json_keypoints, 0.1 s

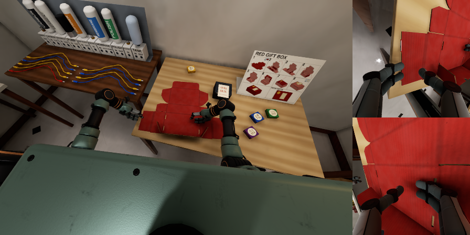R 484 -72 26, 1 60 -80, 0 -80 -60, 24, tips 0 -24 145, 12 17 145, -12 17 145. L 443 296 54, 0 -50 -87, 0 -87 50, 30, tips 0 24 145, 12 -23 146, -12 -23 147. Base. Camera 112 8 739, 46 5 -89, 12 -99 0
{"right": {"points": [483.4, -144.7, 121.2, 484.1, -54.5, 39.1, 484.0, -89.8, 12.3], "thumb": [0.0, -24.1, 145.2], "index": [11.5, 17.3, 144.8], "middle": [-11.5, 17.4, 144.7]}, "left": {"points": [442.2, 356.0, 158.0, 442.5, 274.2, 66.7, 442.6, 317.4, 41.6], "thumb": [0.0, 24.0, 145.3], "index": [11.5, -22.8, 146.5], "middle": [-11.5, -23.2, 146.6]}, "base": [0.0, 0.0, 0.000]}

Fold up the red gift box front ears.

{"right": {"points": [483.1, -143.7, 111.0, 483.1, -44.8, 36.0, 482.9, -95.2, -3.3], "thumb": [0.0, -24.0, 145.9], "index": [11.5, 36.0, 148.9], "middle": [-11.5, 36.1, 148.7]}, "left": {"points": [444.1, 356.0, 156.9, 444.1, 274.1, 65.7, 444.2, 317.4, 40.5], "thumb": [0.0, 23.6, 145.9], "index": [11.5, -22.3, 146.4], "middle": [-11.5, -23.3, 146.6]}}
